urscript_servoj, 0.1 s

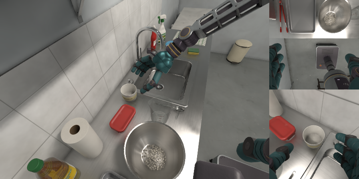R joints 16 64 8 67 31 17 7, 1034 -187 149, 59 40 -70, 56 -83 1, 137, tips 0 -84 232, 37 81 235, 0 81 235, -37 81 235. L joints -4 19 -8 94 -19 67 95, 657 317 458, 0 0 -100, 0 -100 0, 202, tips 0 120 232, 37 -117 234, 0 -117 234, -37 -117 234. Torso joints 292. Camera 797 333 704, 32 -58 -75, -91 -42 -7
servoj([0.2852, 1.1176, 0.1468, 1.1745, 0.5417, 0.3020, 0.1135]) # right
rq_move(82) # right
set_thumb([0.000, -0.084, 0.232]) # right
set_index([0.037, 0.081, 0.235]) # right
set_middle([0.000, 0.081, 0.235]) # right
set_ring([-0.037, 0.081, 0.235]) # right
servoj([-0.0731, 0.3397, -0.1324, 1.6454, -0.3322, 1.1608, 1.6538]) # left
rq_move(0) # left
set_thumb([0.000, 0.120, 0.232]) # left
set_index([0.037, -0.117, 0.234]) # left
set_middle([0.000, -0.117, 0.234]) # left
set_ring([-0.037, -0.117, 0.234]) # left
set_torso([0.292])

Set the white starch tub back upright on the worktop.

servoj([0.2864, 1.0585, 0.1309, 1.2163, 0.5373, 0.3464, 0.1312]) # right
rq_move(80) # right
set_index([0.037, 0.082, 0.235]) # right
set_middle([0.000, 0.082, 0.235]) # right
set_ring([-0.037, 0.082, 0.235]) # right
servoj([-0.0741, 0.3392, -0.1326, 1.6468, -0.3342, 1.1579, 1.6554]) # left
